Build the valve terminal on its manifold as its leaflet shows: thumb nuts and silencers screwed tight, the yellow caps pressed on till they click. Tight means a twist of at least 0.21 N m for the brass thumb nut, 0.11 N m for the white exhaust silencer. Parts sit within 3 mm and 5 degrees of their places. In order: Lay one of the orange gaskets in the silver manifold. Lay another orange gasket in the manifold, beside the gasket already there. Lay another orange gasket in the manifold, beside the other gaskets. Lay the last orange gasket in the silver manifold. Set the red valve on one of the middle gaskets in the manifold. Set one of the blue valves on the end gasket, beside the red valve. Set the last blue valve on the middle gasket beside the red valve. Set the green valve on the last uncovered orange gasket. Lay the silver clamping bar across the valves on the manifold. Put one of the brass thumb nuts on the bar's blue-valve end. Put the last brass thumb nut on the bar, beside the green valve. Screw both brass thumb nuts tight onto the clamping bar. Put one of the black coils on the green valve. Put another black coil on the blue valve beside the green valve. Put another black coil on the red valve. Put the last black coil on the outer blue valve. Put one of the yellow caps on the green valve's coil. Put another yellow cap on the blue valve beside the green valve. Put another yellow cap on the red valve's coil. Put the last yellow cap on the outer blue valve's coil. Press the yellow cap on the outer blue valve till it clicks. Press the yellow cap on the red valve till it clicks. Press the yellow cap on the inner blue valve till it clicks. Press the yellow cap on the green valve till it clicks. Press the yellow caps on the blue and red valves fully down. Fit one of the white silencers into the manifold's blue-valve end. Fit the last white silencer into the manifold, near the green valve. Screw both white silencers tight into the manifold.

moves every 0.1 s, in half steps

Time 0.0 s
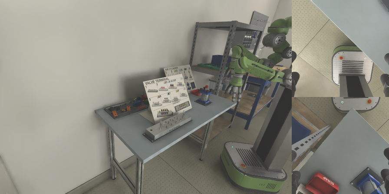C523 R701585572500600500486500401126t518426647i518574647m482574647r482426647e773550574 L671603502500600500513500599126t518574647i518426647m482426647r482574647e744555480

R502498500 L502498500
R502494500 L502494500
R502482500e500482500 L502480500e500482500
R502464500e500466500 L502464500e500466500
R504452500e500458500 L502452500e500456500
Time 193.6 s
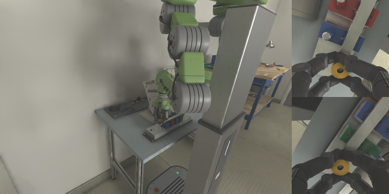C523 R571615461500600500403500525000t519496646i518506645m482504645r482498644e645559480 L529615426500600500587500451000t520499643i518492647m482495645r482505645e538544350

R500498500499498502500t499493500i500504500m500506500r500492501 L499496502500496500500t499512502i500499497m500494500r500505500
R500498500500496500500t499488501i500510501m500513502r500485502 Lt499517504i500491500m500488502r500511502
R501496498500490500500t499488502i500512502m500514503r500484503 L503496500500492500500t499516504i500487502m500489502
R501498498500480500500t499490502i500511502m500513503r500485503 L503498500500482500500t499512502i500488502m500491502r500510501
R503500500500456500500t500496501i500504501m500505501r500491502 L501502498500456500500t499504500i500495500m500496500
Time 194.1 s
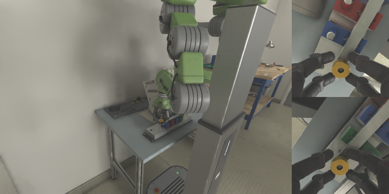C523 R571615461500600500401500517018t518483647i518517647m482516647r482484646e645559480 L529615426500600500591500458017t519517647i518484647m482484646r482516647e537544350

R502500501500422500500t501500500i500499500m500501500r500499501 L500500500500420500500t499500500i500499500m500499500r500501500
R499500502500400500500t500502500i500498500r500502500 L500500500500398500500t500498500i500501500r500499500
R499500502500394500500 L500500500500390500500
R500500500500392500500m500499500 L499500502500390500500i500501500
R500500500500392500500 L500500500498390499500
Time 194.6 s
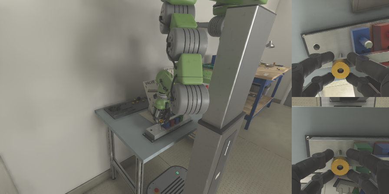C523 R571615460500600500433500426017t518483647i518517647m482517647r482483647e645558480 L529615426500600500583500555018t518517647i518483647m482483646r482517647e537545350

R500500500500392500500r500501500 L500500500500390500500
R502500501500392500500 L499498502500390500500
R499500502502392501500 L500500500500390500500
R499500502502394501500 L500500500500390500500
R500500500500392500500 L499500502500390500500
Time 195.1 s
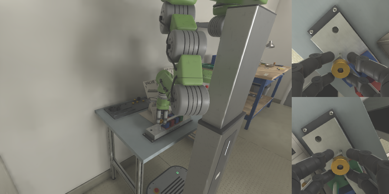C523 R571615461500600500529500404017t518483647i518517647m482517647r482483647e645556481 L529615426500600500493500600018t519517647i518483646m482483646r482517647e537546350

R500500500500392500500e498504499 L499500502498392499500e499500502
R500500500500394500500 L500500500498392499500
R500498500500394500500 L500498500500390500500
R502498501500392500500 L500500500500390500500
R499500502500392500500 L500500500500390500500
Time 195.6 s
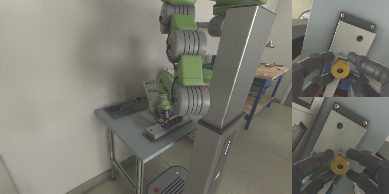C523 R571615461500600499597500475017t518483647i518517647m482517647r482483647e645556480 L529615426500600500410500544018t519517647i518483646m482483646r482517647e538546350

R499500502500392500500 L500500503500390500500
R500500500502392501500 L500500500498392499500
R500500500502394501500 L500500500498392499500
R499500502500394500500 L500500500500390500500
R499500502500392500500 L500500500500390500500
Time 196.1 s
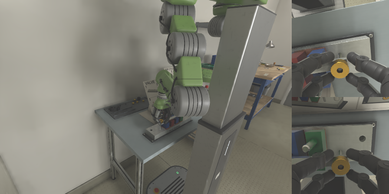C523 R571615461500600500571500570017t518483647i518517647m482517647r482483647e645554480 L529615426500600500417500444018t519517647i518483646m482483646r482517647e538547350

R500500500500392500500 L502498501500392500500
R500500500500418500500 L500500500500390500500
R500498500500462500500 L499500502500390500500
L499500502500416500500
L500500500500462500500
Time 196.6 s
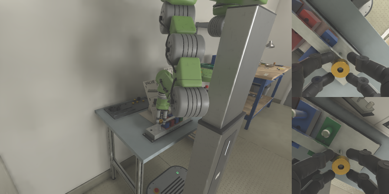C523 R571615460500600500531500595017t518483647i518517647m482517647r482483647e645553481 L529615426500600500489500401018t519517647i518483646m482483646r482517647e537547350

hold
R499500502
L500500500500500500500
hold
hold
Rt500506500i500494500m500495500r500506500 Lt500495500i500505500m500505500r500495500
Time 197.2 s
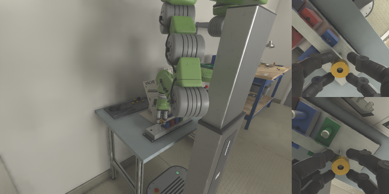C523 R571615461500600500531500595017t518483647i518517647m482517647r482483647e645553480 L529615426500600500493500400018t519517647i518483646m482483646r482517647e537547350

hold
Rt500506500i500494500m500494500r500506500 Lt500495500i500505500r500495500
Rt500506500i500494500m500494500r500506500 Lt500495500i500505500m500505500r500494500
Rt500506500i500494500m500494500r500506500 Lt500495500i500505500m500505500r500495500
Rt500506499i500494499m500494499r500506499 Lt500495500i500505500m500505500r500494500
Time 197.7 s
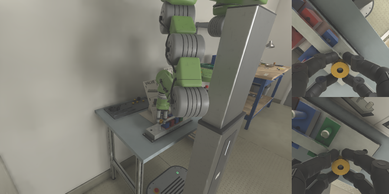C523 R571615461500600500531500595002t518492648i518509647m482510647r482490648e645553480 L529615426500600500493500400004t519510647i518489647m482490647r482510647e537547350

Rt500503499i500497499m500497499r500503499 Lt500499500i500506500m500505500r500494500
Rt500510495i500486493m500486493r500515493 Lt500496498i500506498m500506498r500494498
Rt500517490i500475485m500475486r500526485 Lt500487494i500518491m500517491r500483491
Rt500522486i500468479m500469480r500532479 Lt500483491i500523487m500523487r500478487
R500498500500524500500t500522487i500468480m500470481r500531480 L499498502500526500500i500522487r500479487
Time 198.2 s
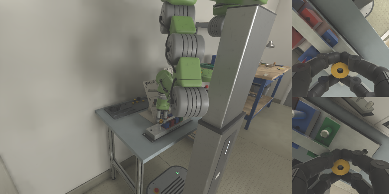C523 R571615461500600500531500595000t519496646i518506646m482506645r482495646e645553480 L529615426500600500493500400000t519505646i518493646m482493646r482505646e537547350

R500498500500570500500i500469481 L499498502500570500500t499486493i500522488r500478488
R500498500499600502500m500473483r500526483 L500498500500600500500
R500498500499608502500 L500498500500612500500t499485492i500523487m500522487r500477487
R500498500500610500500 L500498500500614500500t499483491i500526485m500525485r500475485
R500498500500610500500 L500498500500612500500t499481489i500529482m500528483r500472482
